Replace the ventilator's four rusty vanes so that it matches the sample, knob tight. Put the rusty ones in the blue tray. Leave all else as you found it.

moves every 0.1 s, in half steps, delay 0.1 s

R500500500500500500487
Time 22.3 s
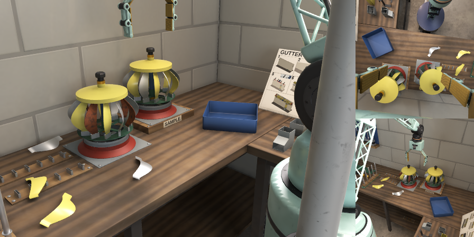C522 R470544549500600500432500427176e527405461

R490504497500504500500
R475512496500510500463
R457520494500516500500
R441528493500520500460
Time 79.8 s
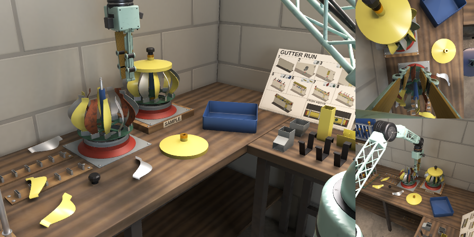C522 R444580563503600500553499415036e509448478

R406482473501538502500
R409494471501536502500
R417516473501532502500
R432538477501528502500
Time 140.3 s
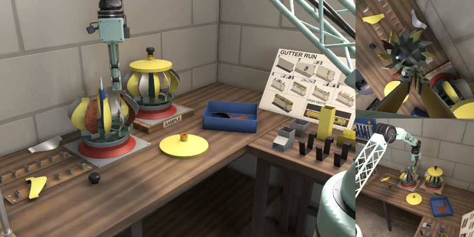C522 R437591556501600497487504599000e504452478

R500500500501500502508
hold
hold
hold
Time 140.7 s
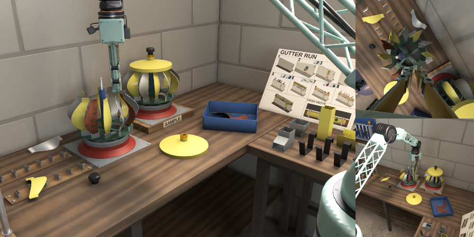C522 R437591556500600497487503599014e504453479

hold
R500482500
R500466497500496500500
R508462487500486500500
R516472477500474500503
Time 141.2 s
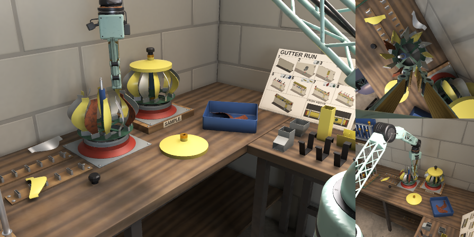C522 R437586556500600497485503599014e505451478

R520482469500466500500
R520484466500462500504
R520488466500460500500
R519492467499460498500
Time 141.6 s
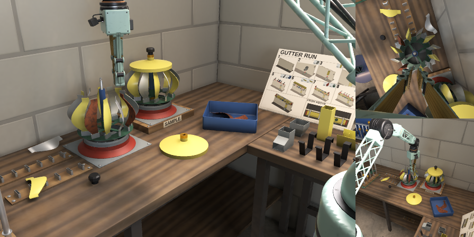C522 R441583549500600498461502592018e508443473

R517492469499462498500
R514494471499462498503
R514494471500462500500
R511496470500460500500
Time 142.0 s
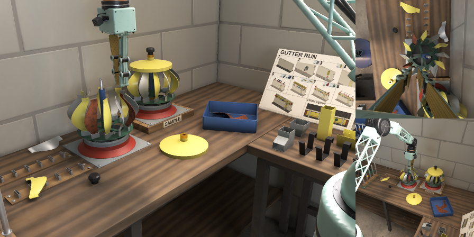C522 R444581543501600499436502577021e510438468

R507498471499460498500
R503496473499462498503
R500500476499462498500
R498498477500462500500
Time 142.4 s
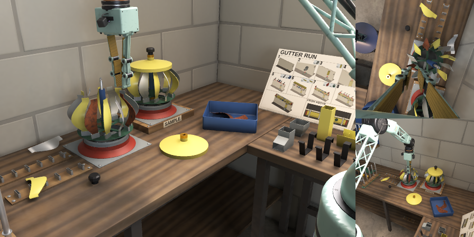C522 R445581537501600499417501556024e511433464

R494500477500462500500
R492500479500462500504
R487500482500462500500
R484498484500460500500
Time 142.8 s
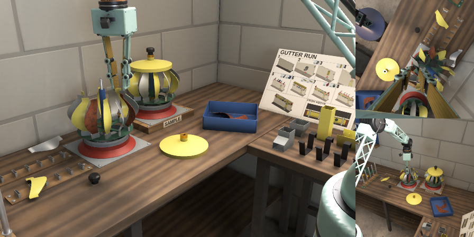C522 R444581533501600500405501531028e511431461

R481500484500460500500
R478500486498462501500
R475500488498462501500
R473500490500462500504
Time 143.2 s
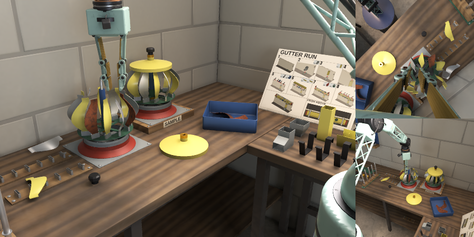C522 R440581530501600500400501502028e509431459

R469502487501462502500
R466502490501462502505
R465504493501460502500
R463508492500460500500
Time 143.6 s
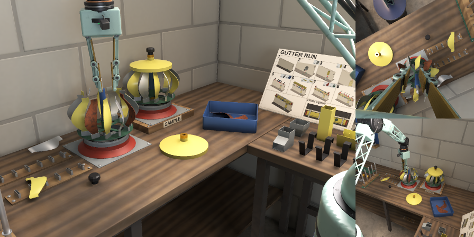C522 R434581528500600501403500478033e506433458

R461512493500462500500
R459514494501462502500
R463514496501466502500
R471510496500470503500
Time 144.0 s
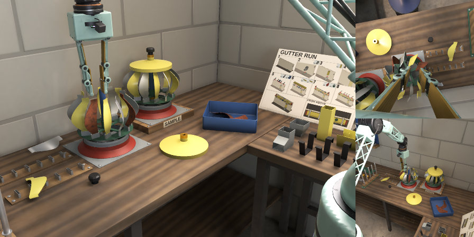C522 R425583526500600501415501448033e501437458

R482508498500482503500
hold
hold
R500500500
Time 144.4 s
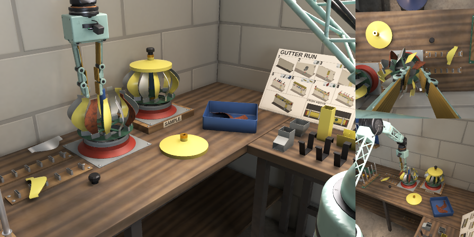C522 R422584526499600501421500439033e498439458

hold
hold
R502510499
R500522497503500500500
R500530497
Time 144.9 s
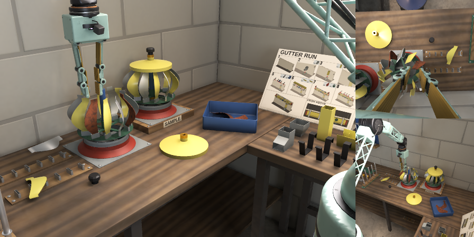C522 R422585526499600501421500439033e498439458

R500528497
R501516502
hold
R500498500
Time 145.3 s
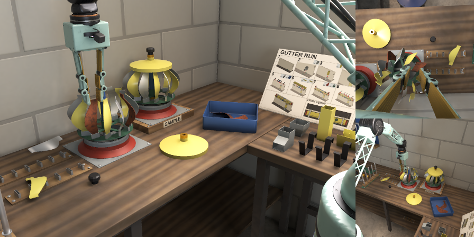C522 R422591526499600502421501439033e497440458

hold
R500500500500500500478
hold
hold
hold
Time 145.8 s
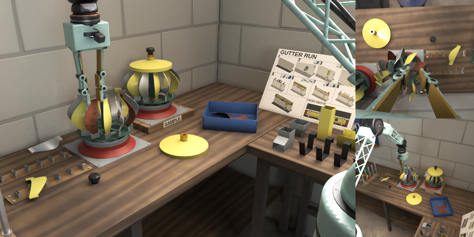C522 R422590526499600502421500439032e497440458

hold
hold
hold
hold
R497498502497500500500
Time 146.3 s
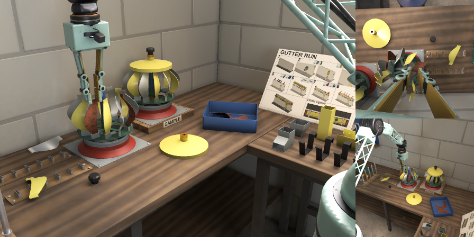C522 R422590526499600502421500439022e497440458

R496494505496500498500
R496486505496500498500
R500480503
R501476502
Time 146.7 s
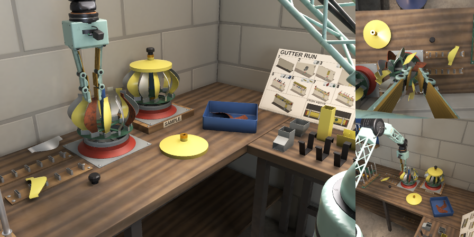C522 R422589526500600500421500439022e496442460

R500468500
R500442500
R500408500
R500388500
